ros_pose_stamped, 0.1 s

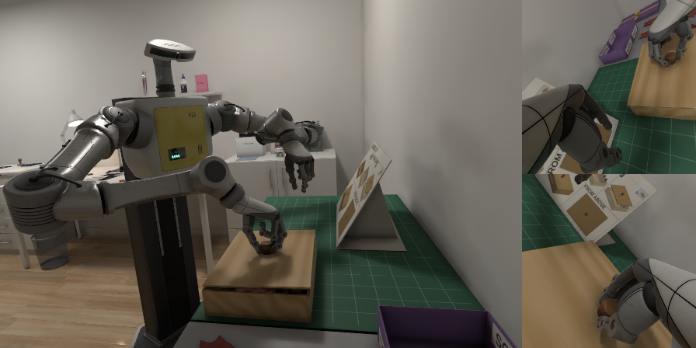R 585 -148 88, 7 0 -100, 66 75 4, 15, tips 16 35 133, 26 66 135, 7 66 135, -11 47 60. L 523 116 173, 0 0 -100, -93 36 0, 17, tips 15 -27 134, 16 -75 135, 7 -46 79, -11 -43 71. Base. Camera 1052 -712 430, -62 76 -21, 78 62 -8
right_pose: {position: {x: 0.5854, y: -0.1478, z: 0.0884}, orientation: {x: 0.356, y: 0.934, z: 0.010, w: 0.032}}
right_gripper: {position: 0.0150}
right_thumb: {thumb_x: 0.0160, thumb_y: 0.0346, thumb_z: 0.1330}
right_index: {index_x: 0.0265, index_y: 0.0655, index_z: 0.1350}
right_middle: {middle_x: 0.0072, middle_y: 0.0659, middle_z: 0.1348}
right_ring: {ring_x: -0.0107, ring_y: 0.0470, ring_z: 0.0601}
left_pose: {position: {x: 0.5234, y: 0.1162, z: 0.1731}, orientation: {x: -0.567, y: 0.824, z: -0.001, w: 0.001}}
left_gripper: {position: 0.0173}
left_thumb: {thumb_x: 0.0147, thumb_y: -0.0271, thumb_z: 0.1338}
left_index: {index_x: 0.0160, index_y: -0.0749, index_z: 0.1352}
left_middle: {middle_x: 0.0072, middle_y: -0.0464, middle_z: 0.0795}
left_ring: {ring_x: -0.0109, ring_y: -0.0432, ring_z: 0.0713}
base: {forward: 0.0000, left: 0.0000, turn_left: 0.000}

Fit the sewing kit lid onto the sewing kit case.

right_pose: {position: {x: 0.5829, y: -0.1472, z: 0.0886}, orientation: {x: 0.356, y: 0.934, z: 0.010, w: 0.032}}
right_gripper: {position: 0.0002}
right_thumb: {thumb_x: 0.0120, thumb_y: 0.0575, thumb_z: 0.1249}
right_index: {index_x: 0.0238, index_y: 0.0516, index_z: 0.1300}
right_middle: {middle_x: 0.0066, middle_y: 0.0557, middle_z: 0.1304}
right_ring: {ring_x: -0.0107, ring_y: 0.0471, ring_z: 0.0601}
left_pose: {position: {x: 0.5232, y: 0.1162, z: 0.1732}, orientation: {x: -0.567, y: 0.824, z: -0.002, w: 0.001}}
left_thumb: {thumb_x: 0.0150, thumb_y: -0.0275, thumb_z: 0.1339}
left_index: {index_x: 0.0159, index_y: -0.0745, index_z: 0.1351}
left_middle: {middle_x: 0.0072, middle_y: -0.0465, middle_z: 0.0790}
left_ring: {ring_x: -0.0108, ring_y: -0.0430, ring_z: 0.0709}
base: {forward: 0.0000, left: 0.0001, turn_left: 0.000}
